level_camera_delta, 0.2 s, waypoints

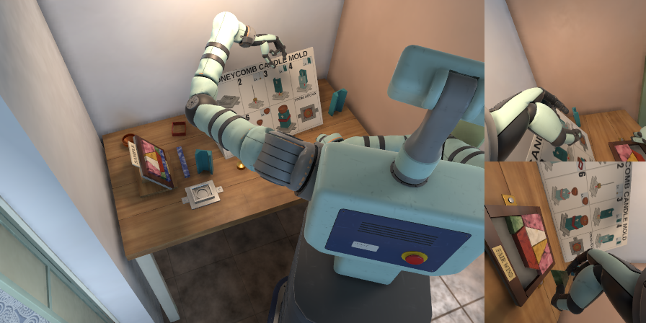R 300 987 816, 48 85 22, -41 0 91, 11, tips 14 23 91, 14 54 92, 5 38 53. L 117 742 982, 49 81 -33, -73 17 -66, 21, tips 13 -16 104, 13 -63 105, 5 -36 62. Base. Camera 1077, 0 79 61, 100 0 0

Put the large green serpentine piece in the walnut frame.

R510537503502507502489t500505498i501493497m500500501 L500500500500500500499t501499500i500500500m500500500 B500500500
